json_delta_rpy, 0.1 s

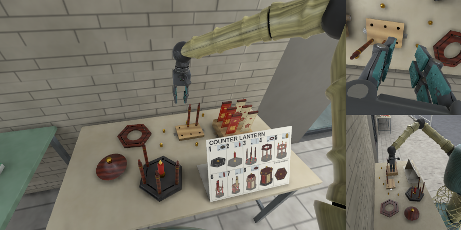R 794 -79 314, 0 1 -100, 1 100 1, 36. Base. Head -3 40. Camera 135 -5 759, 76 -4 -65, -5 -100 0

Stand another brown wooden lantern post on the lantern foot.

{"arm": {"position": {"x": 17.4, "y": -14.3, "z": -1.5}}}
